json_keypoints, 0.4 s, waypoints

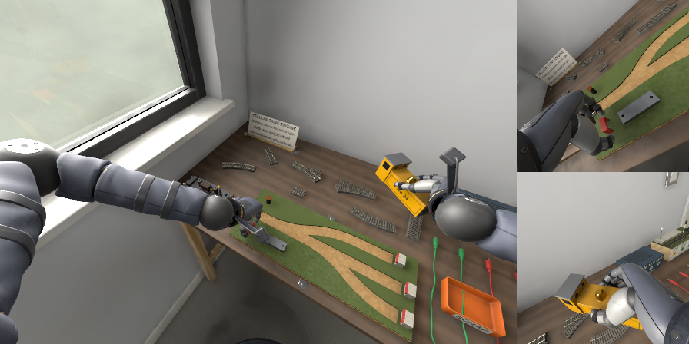R 502 -398 192, 74 20 -64, 26 -96 0, 41, tips 15 14 124, 20 70 125, 4 70 125, -12 70 122, -27 80 109. L 460 20 40, 0 0 -100, -85 53 0, 26, tips 15 -18 124, 15 -76 126, 6 -43 69, -10 -41 59, -22 -40 54. Base. Camera 131 0 612, 70 0 -72, 0 -100 0
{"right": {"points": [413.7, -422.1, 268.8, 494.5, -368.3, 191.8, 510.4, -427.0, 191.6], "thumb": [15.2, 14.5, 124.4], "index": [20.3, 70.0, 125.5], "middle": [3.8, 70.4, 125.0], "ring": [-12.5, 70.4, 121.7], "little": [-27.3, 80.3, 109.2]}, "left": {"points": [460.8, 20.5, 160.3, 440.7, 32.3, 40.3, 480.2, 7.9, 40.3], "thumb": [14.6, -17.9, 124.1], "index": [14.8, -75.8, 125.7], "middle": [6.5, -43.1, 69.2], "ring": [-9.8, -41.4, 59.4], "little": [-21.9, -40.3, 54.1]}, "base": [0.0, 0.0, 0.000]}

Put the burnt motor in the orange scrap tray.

{"right": {"points": [413.8, -422.5, 269.4, 496.4, -375.6, 192.4, 508.7, -420.6, 192.3], "thumb": [15.4, 36.5, 120.4], "index": [19.9, 58.2, 122.6], "middle": [4.4, 63.8, 122.7], "ring": [-12.2, 67.5, 121.0], "little": [-28.0, 81.8, 109.2]}, "left": {"points": [459.9, 20.4, 180.3, 440.3, 32.3, 60.2, 480.5, 7.9, 60.4], "thumb": [14.7, -17.3, 124.0], "index": [14.8, -75.0, 124.7], "middle": [6.5, -43.1, 74.2], "ring": [-9.8, -40.5, 63.2], "little": [-20.9, -39.4, 57.1]}}
